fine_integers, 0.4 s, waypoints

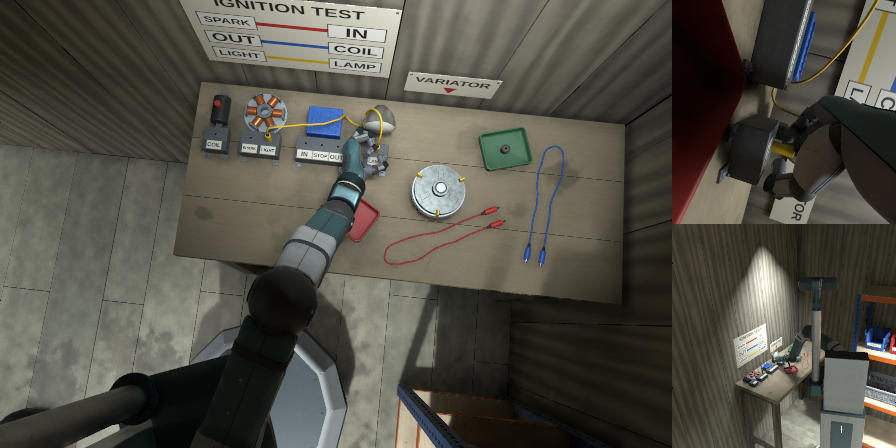R 518 566 46, 84 20 -49, -18 98 10, 14, tips 16 26 106, 17 68 107, 6 43 73. Base. Camera 330 216 1222, 4 17 -98, 97 -25 -1
51817,56572,4631,-1286,20916,2117,1439,1648,2621,10624,1713,6807,10741,588,4313,7265,0,0,0

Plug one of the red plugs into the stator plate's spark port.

49865,56107,5598,-1447,20912,2205,1460,1677,2636,10623,1717,6790,10741,599,4400,7436,0,0,0
